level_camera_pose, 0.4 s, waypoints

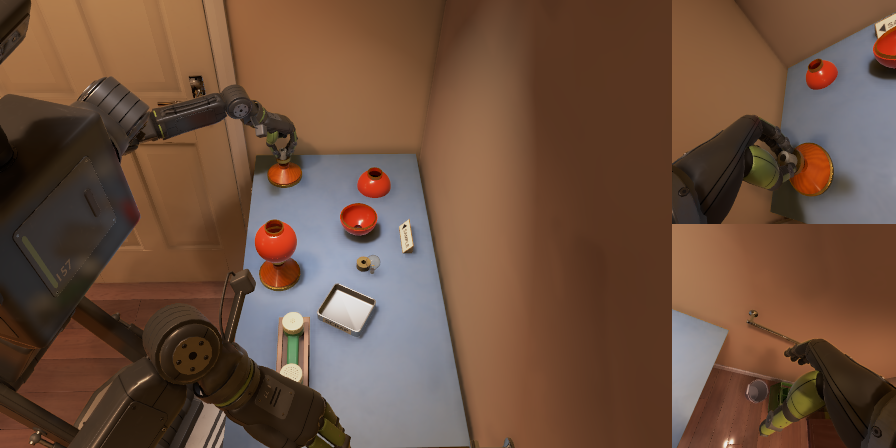R -45 665 241, 0 100 0, 96 0 -28, 96, tips 15 -12 123, 21 106 124, 4 106 125, -13 107 122, -28 104 102. L -140 960 1111, 0 100 2, -87 0 -49, 12, tips 16 -33 124, 24 -59 125, 5 -60 125, -9 -40 59, -21 -40 54. Base. Camera 1054, 1 75 66, 100 -1 0
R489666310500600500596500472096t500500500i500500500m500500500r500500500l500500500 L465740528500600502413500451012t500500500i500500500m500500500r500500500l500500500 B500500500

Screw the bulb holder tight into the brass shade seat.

R489666310500600500596500471096 L464740528499600501412500453000t500489497i499505499m500506498r499499498l500499498
